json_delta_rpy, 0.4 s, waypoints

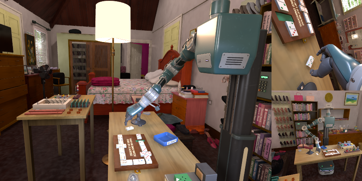R 412 -252 846, 22 -33 -92, 84 54 0, 39, tips 15 9 124, 15 84 125, 6 44 74, -10 40 66, -22 40 59. Base. Camera 411 699 1217, -2 -99 -17, -100 2 3

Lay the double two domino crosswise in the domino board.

{"arm": {"position": {"x": 5.8, "y": -0.9, "z": -24.9}, "rotation": {"roll": 0.0, "pitch": 0.0, "yaw": 0.4}, "thumb": {"thumb_x": -0.3, "thumb_y": 0.9, "thumb_z": -0.1}, "index": {"index_x": 0.0, "index_y": -0.2, "index_z": 0.0}, "middle": {"middle_x": 0.0, "middle_y": 0.0, "middle_z": 0.1}, "ring": {"ring_x": 0.0, "ring_y": -0.1, "ring_z": 0.0}, "little": {"little_x": 0.3, "little_y": -0.2, "little_z": -0.3}}}
